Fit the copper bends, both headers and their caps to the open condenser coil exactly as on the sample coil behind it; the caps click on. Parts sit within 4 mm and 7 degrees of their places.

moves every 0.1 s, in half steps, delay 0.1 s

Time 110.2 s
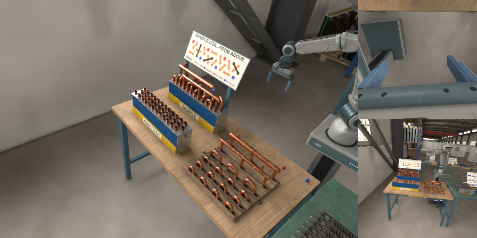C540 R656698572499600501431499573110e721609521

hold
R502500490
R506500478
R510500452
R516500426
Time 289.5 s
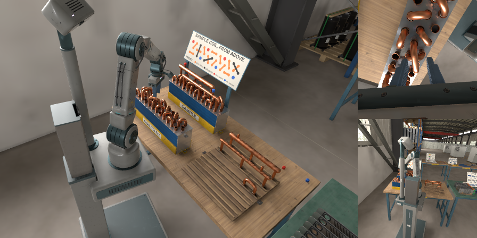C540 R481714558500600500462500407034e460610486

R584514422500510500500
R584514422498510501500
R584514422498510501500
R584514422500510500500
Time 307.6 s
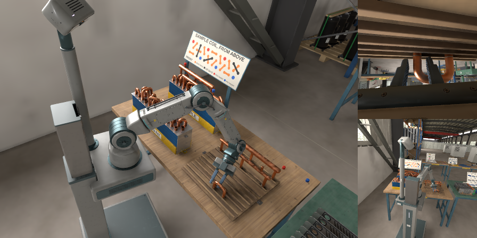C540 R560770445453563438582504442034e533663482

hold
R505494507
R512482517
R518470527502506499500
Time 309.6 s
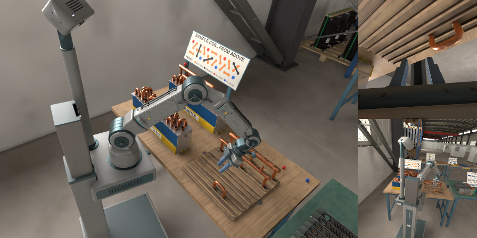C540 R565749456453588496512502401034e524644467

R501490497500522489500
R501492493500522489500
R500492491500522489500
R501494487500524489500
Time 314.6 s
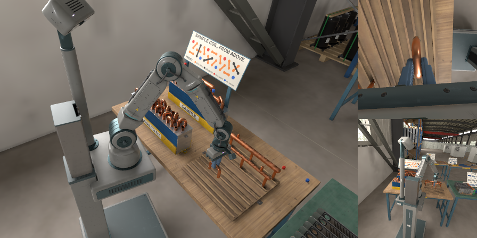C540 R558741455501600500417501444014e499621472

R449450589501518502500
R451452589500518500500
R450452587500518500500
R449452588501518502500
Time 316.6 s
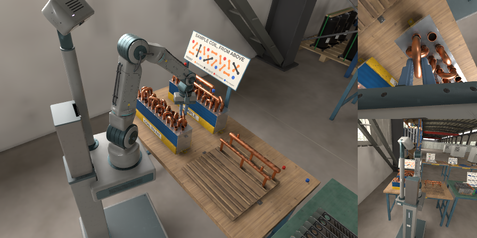C540 R519720523499600500401499485014e463609480

hold
R500506500
R501514502
R501522502
R500524500
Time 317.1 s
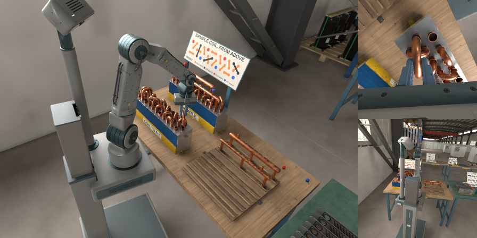C540 R519722524499600500401499486014e463609481

R500522500
R500516500
R500510500
hold
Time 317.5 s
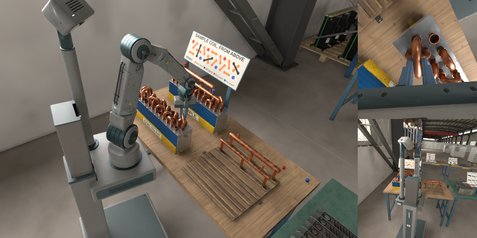C540 R519726524499600500401499485014e465610484

hold
R500500500500500500500
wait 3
R500500500500500500511
hold
hold
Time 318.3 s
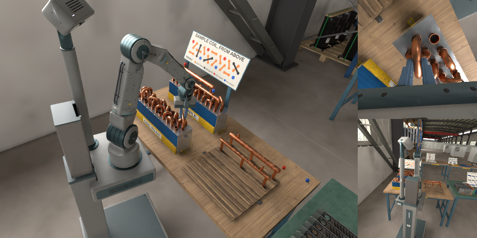C540 R519726524499600501401500485020e465610483

hold
R500496500
R500482500
R502464499499500498500
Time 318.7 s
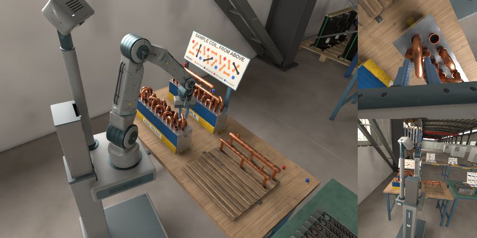C540 R519726524499600501401500485025e465610483

R507446495
R520446485500496500500
R538472468500488500500
R556506454498482501500
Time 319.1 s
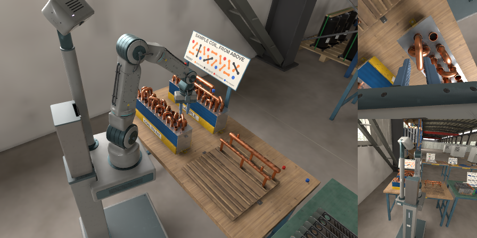C540 R520717522500600500401500485025e462609478

R569534442498478501500
R575546437500474500500
R577552436502472499500
R575552437500472500500
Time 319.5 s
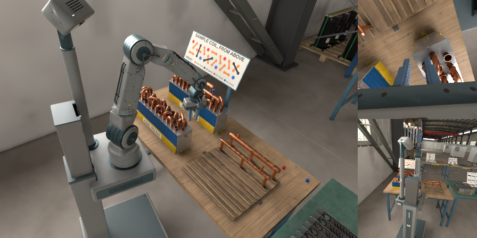C540 R533721512500600500405500470025e469611481

R575554437500472500500
R575554437500472500500
R575556437502472499500
R570552441500474500500
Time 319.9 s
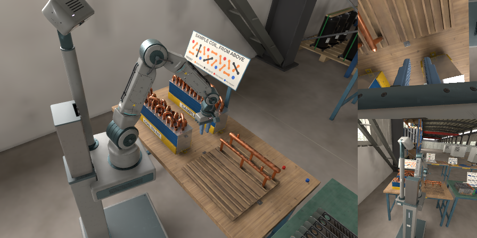C540 R549732499499600500412499452025e484616485

R563546449500480500500
R550536459499486498500
R533524470501492497500
R519514483
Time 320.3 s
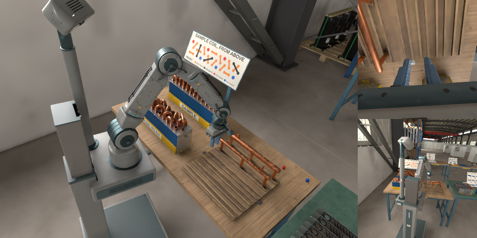C540 R562742488499600500421499439025e498623484

hold
hold
R500498500
hold
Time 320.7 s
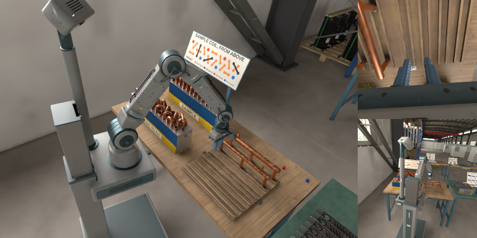C540 R564744486500600500421500438025e500625484

hold
R514500498500500500505
R535502496
R567504493
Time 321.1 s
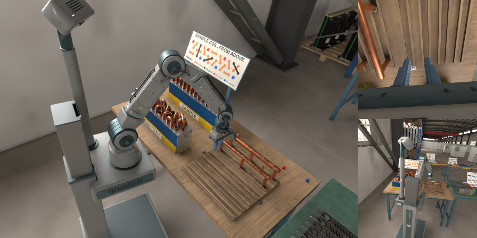C540 R565743485500600500421500438030e501625484

R593506488
R607506486
R611506485
R605510485
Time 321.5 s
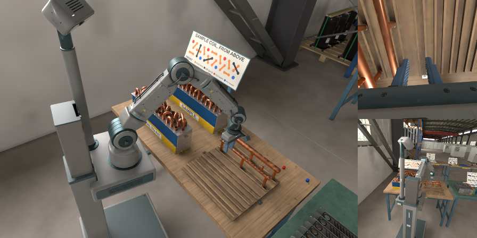C540 R582744483500600500421500438030e512633484

R590518487
R560538492
R532554497
R511550500
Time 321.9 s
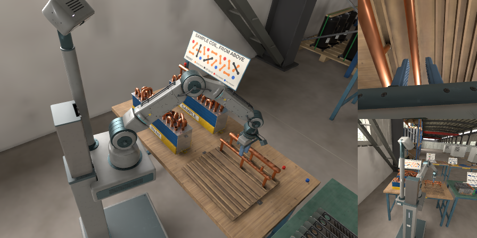C540 R600748481500600500421500438030e524647482

R503534501
R500516500
hold
hold
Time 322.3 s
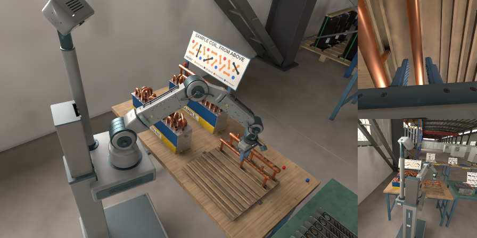C540 R602756481500600500421500438030e527651482

hold
R497498499
hold
R497498499
hold
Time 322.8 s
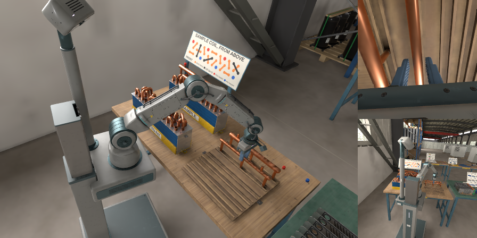C540 R602756481500600500421500438030e527651482

hold
R500500500
R500500500500500500470
hold
hold
